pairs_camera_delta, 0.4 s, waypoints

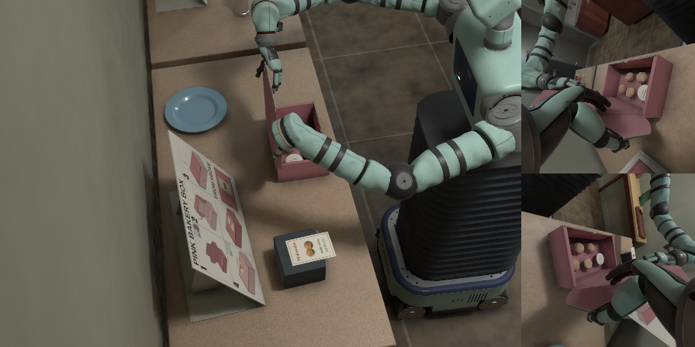R 14 -266 1870, -34 67 66, 53 72 -45, 60, tips 12 3 105, 18 75 105, 3 76 105. L 49 -74 1715, -32 53 79, -26 75 -61, 61, tips 12 -3 104, 18 -76 106, 3 -76 105. Base. Camera 1496, -6 -61 -79

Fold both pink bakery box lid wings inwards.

R: position x=+12 y=+0 z=-4 rotation rx=-0.4 ry=+12.5 rz=+11.4 grip=-1 thumb thumb_x=+0 thumb_y=+0 thumb_z=+0 index index_x=+0 index_y=+0 index_z=+0 middle middle_x=+0 middle_y=+0 middle_z=+0 | L: position x=+11 y=-5 z=+3 rotation rx=+0.1 ry=-8.4 rz=-14.2 grip=-1 thumb thumb_x=+0 thumb_y=+0 thumb_z=+0 index index_x=+0 index_y=+0 index_z=+0 middle middle_x=+0 middle_y=+1 middle_z=+0 | base forward=+0 left=+0 turn_left=+0.0
